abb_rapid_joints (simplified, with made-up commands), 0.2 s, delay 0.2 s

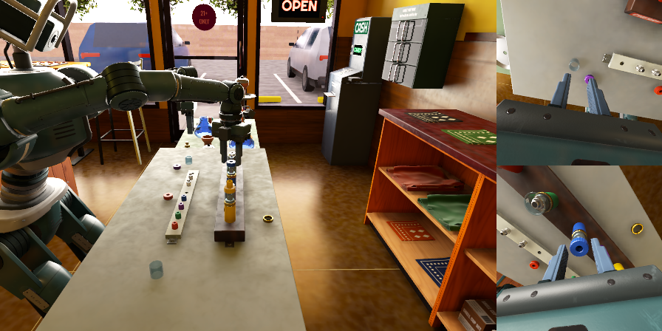R joints 108 -9 -124 45 -51 79 165, 566 32 142, 0 0 -100, 86 -51 0, 40. L joints 81 71 -70 114 92 -101 44, 398 328 150, 0 0 -100, 1 -100 0, 28. Torso joints 375. Base. Camera 591 -853 506, 3 92 -40, 100 -3 2
T_ROB_R: MoveAbsJ [108.0,-8.7,-123.8,45.0,-51.0,79.2,164.9], v10, fine, tool0;
T_ROB_R: g_MoveTo 39.7;
T_ROB_L: MoveAbsJ [80.9,70.6,-70.1,114.2,91.9,-101.4,43.9], v10, fine, tool0;
T_ROB_L: g_MoveTo 28.3;
Set_torso [375.2];
Set_base [0.0,0.0,0.0];

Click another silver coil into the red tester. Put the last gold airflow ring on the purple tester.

T_ROB_R: MoveAbsJ [109.7,-4.9,-121.6,45.5,-52.5,82.2,148.7], v150, fine, tool0;
T_ROB_R: g_MoveTo 44.7;
T_ROB_L: MoveAbsJ [78.3,64.5,-71.4,120.4,89.7,-99.4,55.5], v300, fine, tool0;
